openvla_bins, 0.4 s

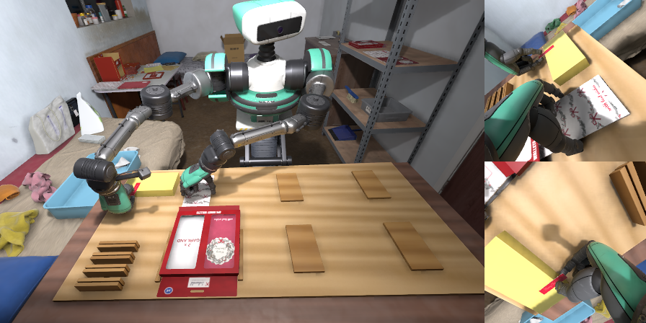R -359 106 712, -19 -8 98, 4 99 9, 4, tips 15 33 125, 16 59 126, 6 44 74, -10 40 66, -22 39 59. L -146 102 731, 6 77 63, 100 -5 -3, 59, tips 15 2 124, 15 -98 125, 6 -44 67, -10 -41 60, -22 -40 54. Base. Camera 542, -5 -80 -60

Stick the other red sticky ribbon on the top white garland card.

128 126 126 128 128 128 0 128 133 127 129 124 127 128 128 128 128 128 128 128 128 128 131 121 121 128 128 128 189 128 136 127 129 122 127 128 129 132 128 128 130 128 128 131 128 128 128
